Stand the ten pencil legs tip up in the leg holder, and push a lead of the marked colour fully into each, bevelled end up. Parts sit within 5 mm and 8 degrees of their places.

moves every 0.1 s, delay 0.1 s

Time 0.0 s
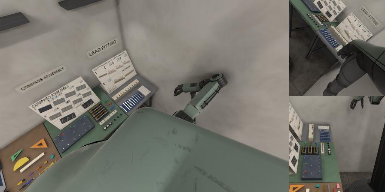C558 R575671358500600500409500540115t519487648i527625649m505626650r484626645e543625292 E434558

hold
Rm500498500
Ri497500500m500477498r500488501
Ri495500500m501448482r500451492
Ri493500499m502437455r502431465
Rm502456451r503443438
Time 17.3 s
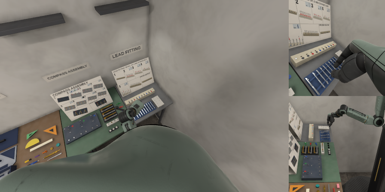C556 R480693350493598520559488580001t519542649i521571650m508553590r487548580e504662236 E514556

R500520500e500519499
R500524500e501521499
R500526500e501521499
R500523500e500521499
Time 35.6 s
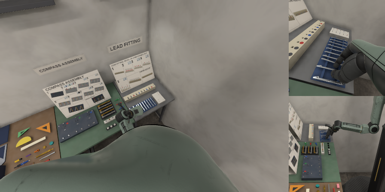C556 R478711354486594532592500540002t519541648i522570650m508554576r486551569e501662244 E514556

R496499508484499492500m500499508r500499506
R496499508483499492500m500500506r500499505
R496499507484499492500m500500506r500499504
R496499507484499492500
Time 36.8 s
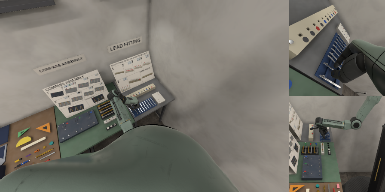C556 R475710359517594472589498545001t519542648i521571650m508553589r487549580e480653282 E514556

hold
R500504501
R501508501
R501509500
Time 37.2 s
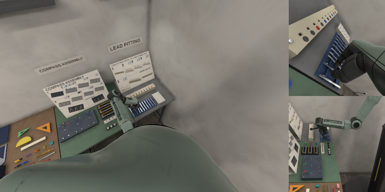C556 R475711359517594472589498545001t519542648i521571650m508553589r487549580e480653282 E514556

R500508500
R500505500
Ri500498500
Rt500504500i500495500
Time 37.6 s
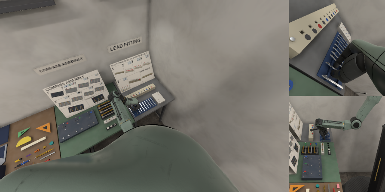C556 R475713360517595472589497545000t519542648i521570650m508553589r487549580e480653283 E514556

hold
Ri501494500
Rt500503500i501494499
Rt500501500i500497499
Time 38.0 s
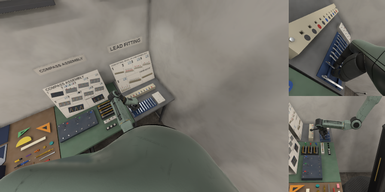C556 R475713360517595472589497545000t519545648i521568651m508553589r487549580e480653283 E514556

Rt501503499i501493498r500500499
Rt501506498i502489497m500500497r500500497
Rt501509497i502486495m500500496r500500496
Rm500500496r500500496
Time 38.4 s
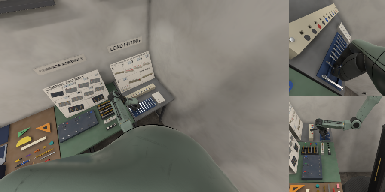C556 R475713360517595472589497545000t519546648i522567651m508553588r487549579e480653283 E514556

Ri502486495m500500496r500500497
Ri502487496m500500496r500500497
Rm500500496r500501497
Rm500500496r500501497
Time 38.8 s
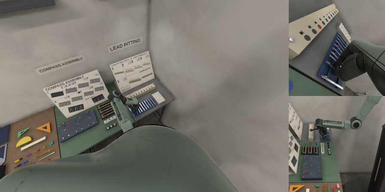C556 R475713360517595472589497545000t519547648i522566651m508553583r487549574e480653283 E514556

R499504499500500501500m500500496r500501497
R499499499501500502500
R501492500504500503500m500501497r500501497
R506484506509500506500i502490497
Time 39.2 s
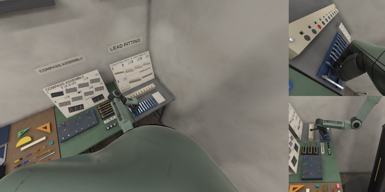C556 R475713359516595473589497545000t519546648i522565651m508553578r486550570e481653282 E514556

R513480512514500509500t501505499i501493498m500501499r500501498
R521481521520501511500t501504499i501494498m500500502r500500501
R526483529524502513500t501505499m500499503r500500502
R527483533526502514500t501507498i501493498
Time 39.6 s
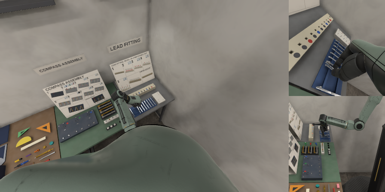C556 R480706366504600494590499544000t519545649i522565651m508554577r486551568e487657274 E514556

R528484534527502514500t501508498i501492498
R528484533527502514500t502509497i502490497m500501499r500500499
R528484533528502515500i502489496m500501498
R526486533528502515500t502510497i502489496m500501498r500501498
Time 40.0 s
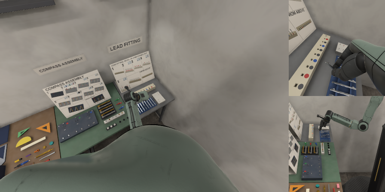C556 R491698382483593532591502542000t519546648i522565651m508553579r486551569e495660265 E514556

R523489532527502514500m500500498
R515493531525502513500
R506499528523501512500
R498503525521501511500
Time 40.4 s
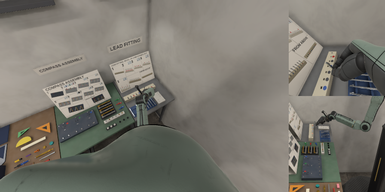C556 R500692398466569564591506541000t519546648i522565651m508554576r486552568e499661261 E514556

R493506522518501510500
R492507516514500508500
R492506511510500506500
R495503506505500504500
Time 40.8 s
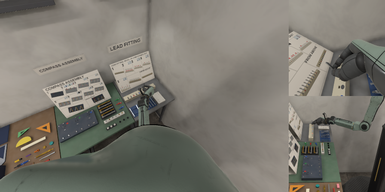C556 R498692408458544579590508543000t519546648i522565651m508554576r486552568e499661263 E514556

Rt502508497i501491497
Rt501505498i500494498
Ri500495499m500500502r500499502
R501500500m500499503r500499503
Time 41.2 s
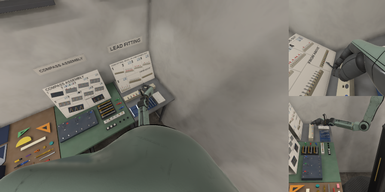C556 R496693410457539581590509543000t519545648i522565651m508554576r486552568e499660264 E514556

R505500503m500499504r500499503
R511500508t501505499
R520500514
R528500518
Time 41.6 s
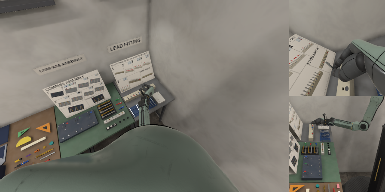C556 R499693412457539581590509543000t519545648i522565651m508553580r486551571e500660265 E514556

R531500521t502506498
R530500520t502507498i501493498
R523501514t502508498m500501499r500500499
R514502508500501499500t501509498i501491497m500501497r500501498
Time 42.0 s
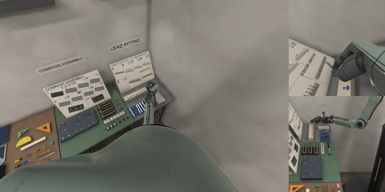C556 R511693420456539581589510544000t520545648i522565651m508553580r486551571e503658274 E514556

R507501503t501508498i501492498
Rt501505498i501495498m500500499r500500499
R500500500m500499501r500499501
Rm500499502r500499502
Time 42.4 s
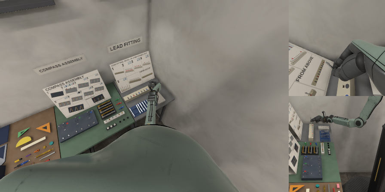C556 R515694423457539581590509543000t520546649i522565651m508554577r486551569e504657277 E514556

Rt501505499m500500502
R501500501
R501501502
R501503501
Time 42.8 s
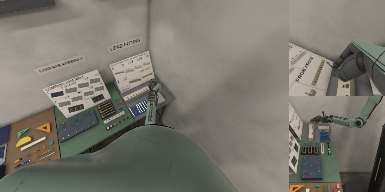C556 R515694423457539581590509543000t520545648i522565651m508553580r486550571e504657277 E514556

R501505500
R500506499
R500505499
R500503500
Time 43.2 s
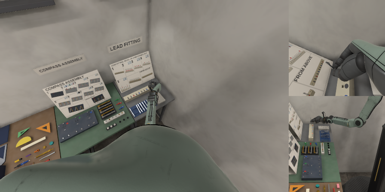C556 R516696423457539581590509543000t520545649i522565651m508553580r486550571e504657278 E514556

hold
hold
hold
R500500499
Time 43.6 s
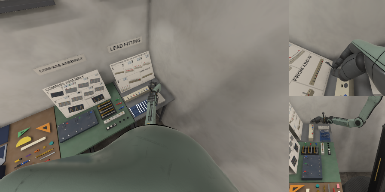C556 R516697423457539581590509543000t520545649i522565651m508553580r486550571e504657278 E514556

R501501498
R501504498
R500507499
R500511499
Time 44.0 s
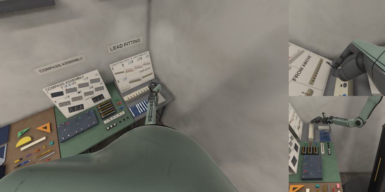C556 R516697422457539581590509543000t520545649i522565651m508553580r486550571e504657278 E514556

R500513498
R500512499
R499509500t501504499i501496499m500500501r500500501
R499505500t500501500i500499500m500500501r500500501
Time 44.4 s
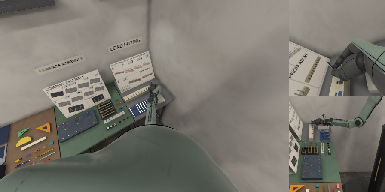C556 R516702422457539582590509543000t520545649i522565651m508553580r486550571e504656279 E514556

Rt500499500i500501500m500500499r500500499
Rm500500499r500500499
Rt500499500
Rt500499500i500501500
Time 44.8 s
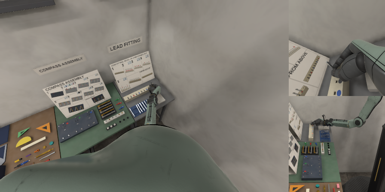C556 R516704422457539582590509543000t520544649i522567651m508553580r486550571e504656279 E514556

Rt500497500i499503500
Rt500497500i499504500
Ri499504500m500500502r500499503
Rt501500500m500498505r500499506
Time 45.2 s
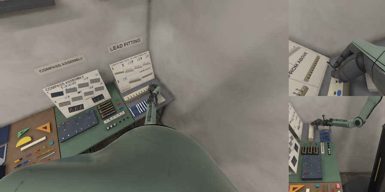C556 R516704422457539581590509543001t519541649i521570651m508553580r486550571e504656279 E514556

Rt500501500i500501500m500499505r500499506
Rm500498505r500499505
Rm500500503
Rm500500503r500500502
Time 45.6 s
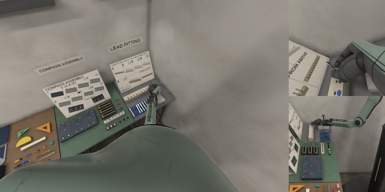C556 R516704422457539581590509543000t520542649i521571651m508551586r487549578e504656279 E514556

Rr500500501
R501500499m500501502
R504498494
R506496488
R506495480498500500500
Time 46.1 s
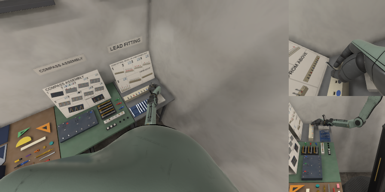C556 R516703421457539581590509543001t520542649i521571651m508552589r487548579e504657278 E514556

R502495473496500498500
R490498467492500496500
R478500462488500495500
R472500459486500493500i500499499
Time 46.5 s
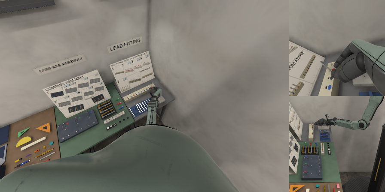C556 R516702409459546578590509542001t520542649i521571651m508552589r487548579e503660266 E514556

R471501459486500493500
R471501459486500493500
R471501459485500493500
R471502459485500493500
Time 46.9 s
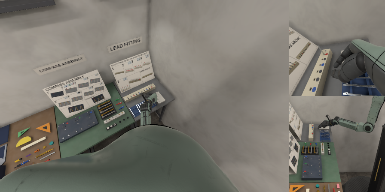C556 R504703390465566567592508539000t520542649i521570650m508552589r487548579e500662252 E514556

R471502460485500493500
R471502460484500494500
R471503460484500494500
R475506464486500494500
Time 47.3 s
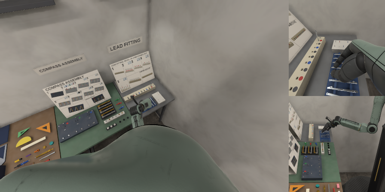C556 R492704371474582550593507536000t519542649i521570650m508552589r487548579e500662245 E514556

R479508472489500495500
R487512484493500497500
R495514494
R499509499
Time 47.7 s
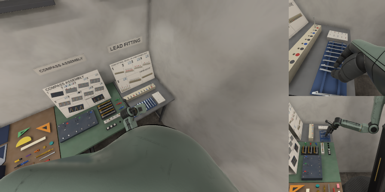C556 R484708358481591537594506535000t520542649i521570650m508552589r487548579e501662244 E514556

hold
hold
R499502500499499500500
R499504500
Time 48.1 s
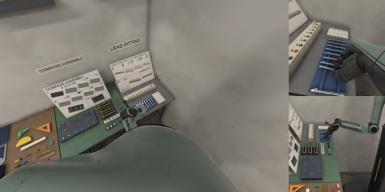C556 R484711358480591536593506535000t520542649i521570650m508552589r487548579e501662243 E514556

R499505500
R499506499
R499506499
R499507499
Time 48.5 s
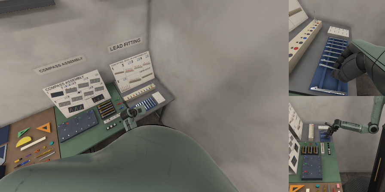C556 R483713357480592535593506536000t520542649i521570650m508552589r487548579e501662243 E514556

hold
Ri500501501
Rt500504500i500499501
Rt500505500i500497501
Rt500505500i500496500
